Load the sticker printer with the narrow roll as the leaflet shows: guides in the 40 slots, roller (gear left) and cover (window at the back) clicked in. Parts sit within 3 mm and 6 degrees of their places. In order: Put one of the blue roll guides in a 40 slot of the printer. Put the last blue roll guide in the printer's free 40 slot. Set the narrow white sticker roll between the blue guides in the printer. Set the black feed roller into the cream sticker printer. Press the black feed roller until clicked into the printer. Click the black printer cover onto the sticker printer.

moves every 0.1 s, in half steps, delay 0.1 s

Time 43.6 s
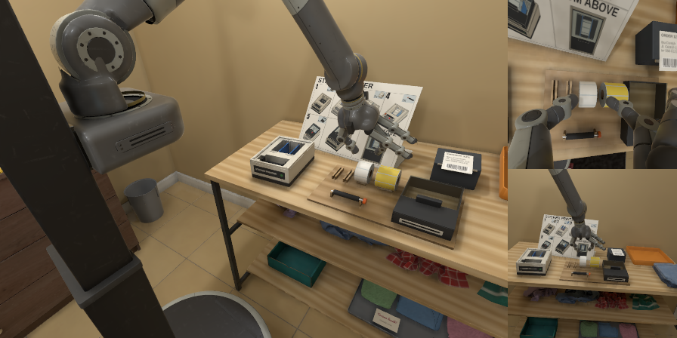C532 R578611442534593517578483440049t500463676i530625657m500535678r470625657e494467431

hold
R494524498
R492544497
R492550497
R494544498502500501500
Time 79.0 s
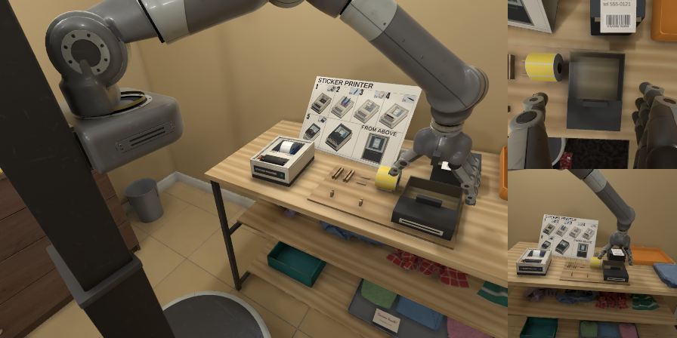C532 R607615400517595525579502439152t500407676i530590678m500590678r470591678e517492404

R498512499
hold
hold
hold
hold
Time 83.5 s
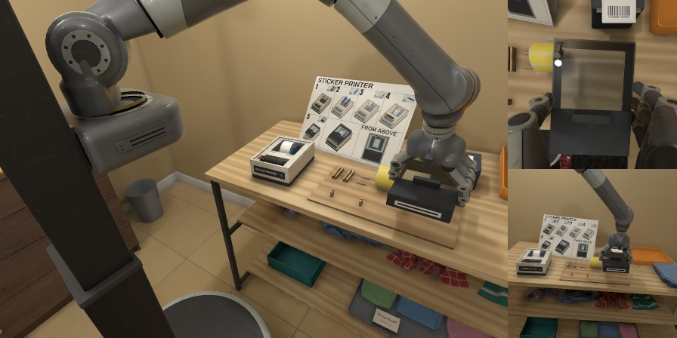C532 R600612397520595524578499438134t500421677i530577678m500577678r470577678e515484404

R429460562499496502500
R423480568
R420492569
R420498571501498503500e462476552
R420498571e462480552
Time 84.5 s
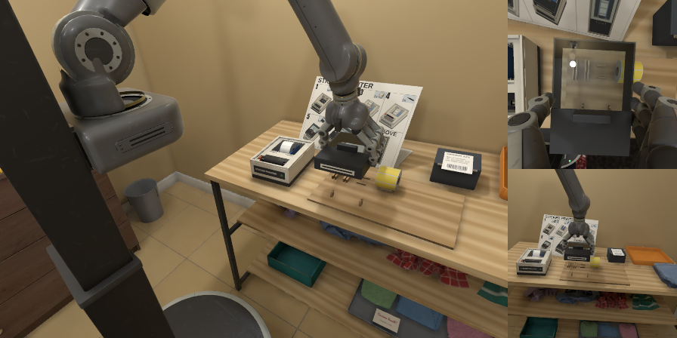C532 R560604435519595524580499440134t500421677i530577678m500577678r470577678e491456423

R423502568
R420500569500498500500
R418500569e456496546
R418502569e456500546
R421504567500498500500e457502542
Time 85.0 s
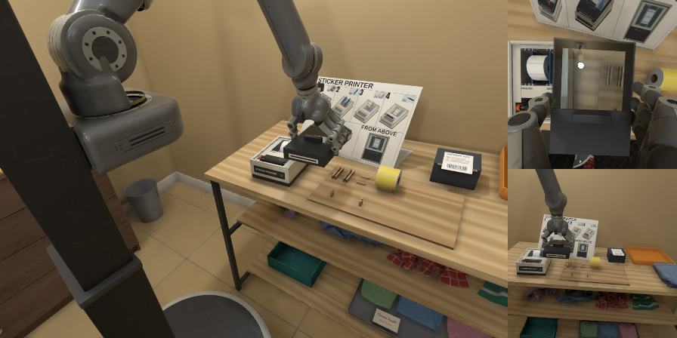C532 R538604455518595524581500442134t500421677i530577678m500577678r470577678e479450431

R419504567e458504540
R420506565501498503500e460506541
R423512562501496503500
R429518556
R452524534
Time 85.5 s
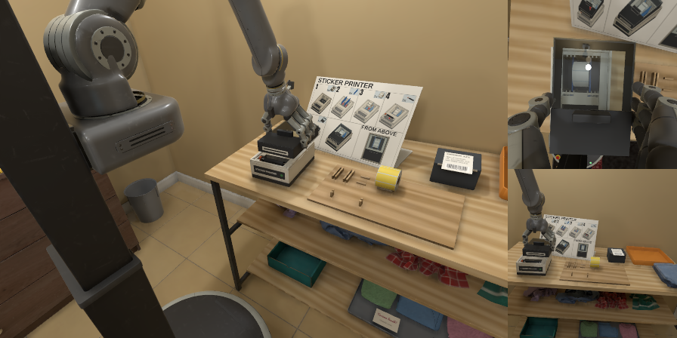C532 R518605474517595525582501443134t500421677i530577678m500577678r470577678e467448439

R476528515
R491520501
hold
hold
R493502495501500498500
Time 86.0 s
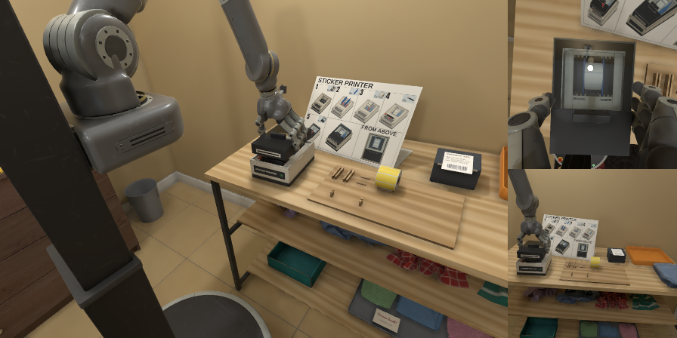C532 R514609478516595525582501443134t500421677i530577678m500577678r470577678e463452445

hold
R495504496
hold
hold
R496504492
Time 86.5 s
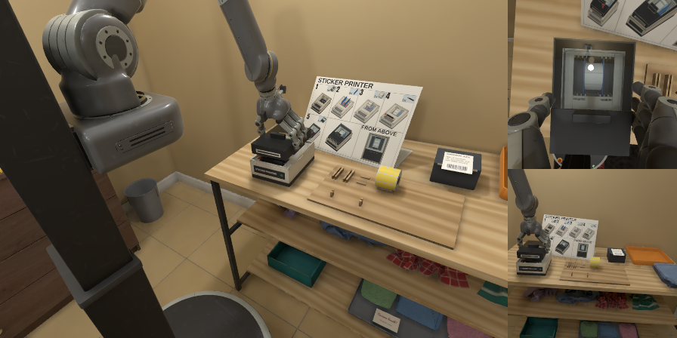C532 R514609478517595525582500443134t500421677i530577678m500577678r470577678e462452446

hold
hold
hold
R498504495
R498508495
R498512495
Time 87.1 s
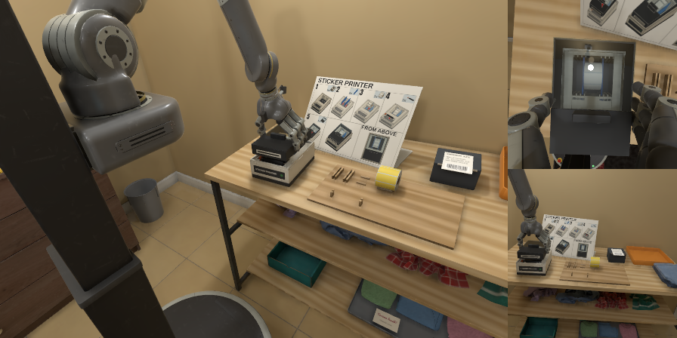C532 R514610478517595525582500443134t500421677i530577678m500577678r470577678e463452446

R498512495501498498500
R496510494
R496512494
R496512494
R497512497
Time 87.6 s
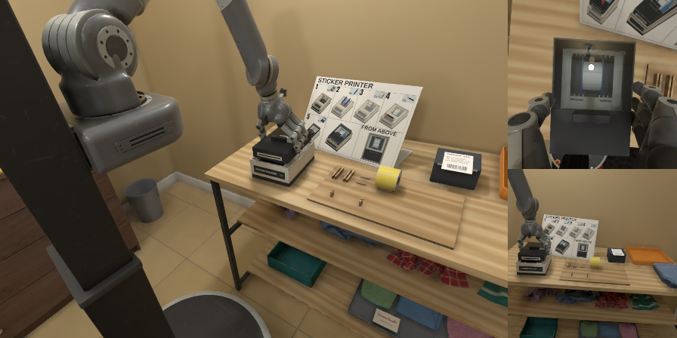C532 R514612477518595525583500444134t500421677i530577678m500577678r470577678e462455449

R497510497
R495510496
R496512494
R495512496
R495510496
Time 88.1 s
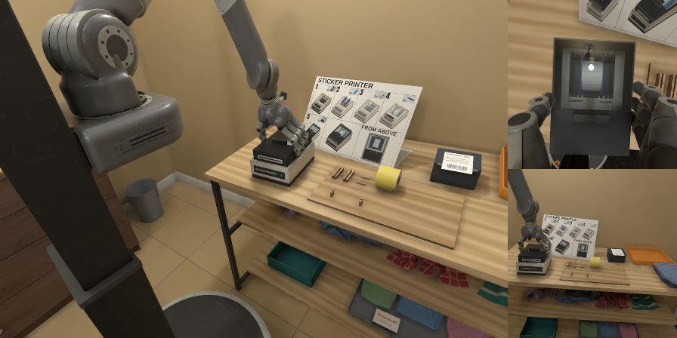C532 R514615477518595525583500444134t500420677i530577678m500577678r470577678e462457451

hold
R497500497
R499500496
R498500495
hold
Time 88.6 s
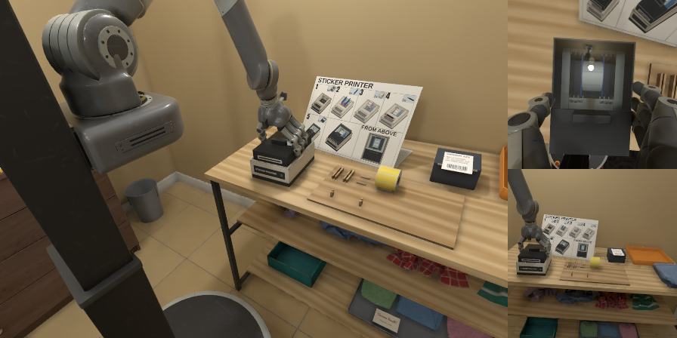C532 R514615478518595525583500444134t500420677i530577679m500577678r470577678e462458452

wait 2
R498506495
R498510495
R498514495
R498516495
R498520495
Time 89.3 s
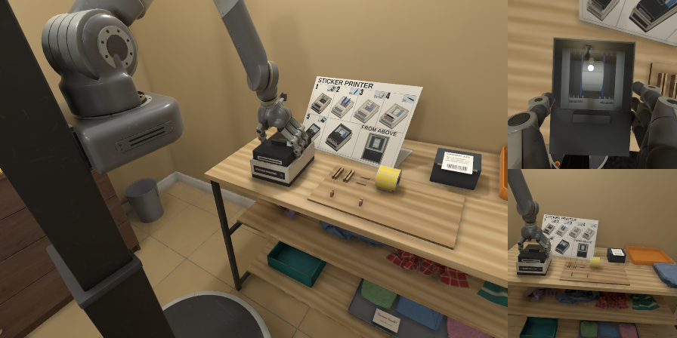C532 R514616477518595526583500444134t500420676i530577679m500577678r470577678e462459452

R498524495
R498528495
R498530495
R498532495
R498528495
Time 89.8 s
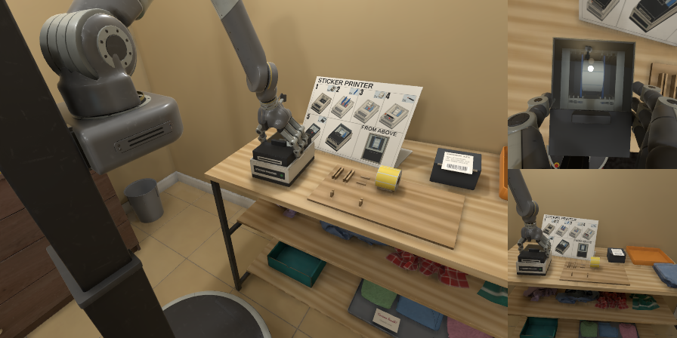C532 R514617478518595526583499444134t500420676i530577679m500577678r470577678e461460454

R498520495
R498512495
R498504495
R498496495
R498496493
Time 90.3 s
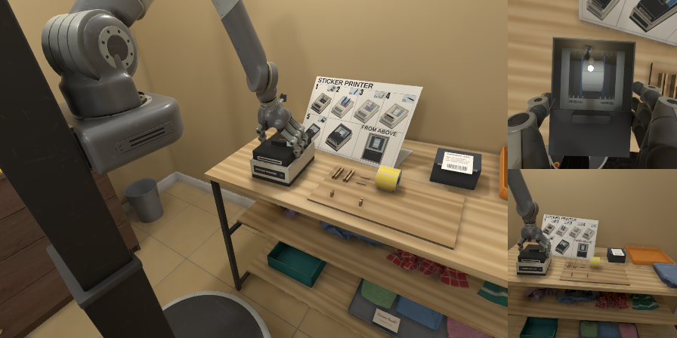C532 R514617478518595526583499444134t500420676i530577679m500577678r470577679e461459453

hold
R498496495
hold
hold
R498500495t500520504i500490502m500489502r500490502
R498502495t500501500i500500501m500500501r500501500
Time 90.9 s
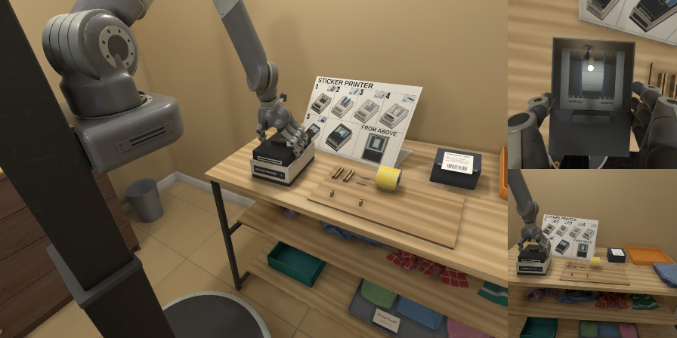C532 R514616477518595525583499444134t500420676i530576679m500576678r470576679e461459453

Rt500499500i500502500m500502500r500502500
Rt500498500i500503500m500503500r500503500
R497498497t500497500i500503500m500503500r500503500
R497494497t500494501i500508500m500508500r500508500
R496480494t500490500i500509500m500510500r500508500
R494462494t500493501i500508500m500508500r500508500
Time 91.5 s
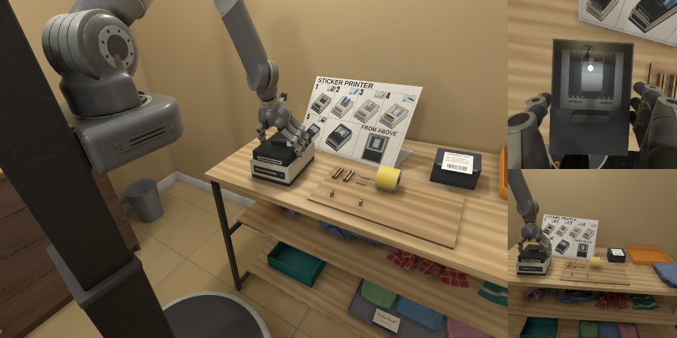C532 R515616478518595525583499444142t500415675i530581679m500580679r470581679e461458452

R488440492t500496500m500504500
R486424486i500502500r500502500
R482416479t500501500
R478420473
R477440475
